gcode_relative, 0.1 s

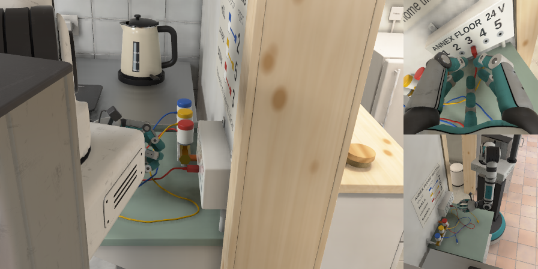R 473 -18 134, 31 -89 -34, -22 28 -93, 27, tips 0 -21 147, 20 -6 147, 13 17 147, -13 18 147, -21 -6 147. Base. Camera -324 -282 625, 87 18 -46, 23 -97 6

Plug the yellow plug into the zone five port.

G91 G1 X-1.8 Y7.9 Z-1.9 A2.3 B6.1 C4.2 S27.3
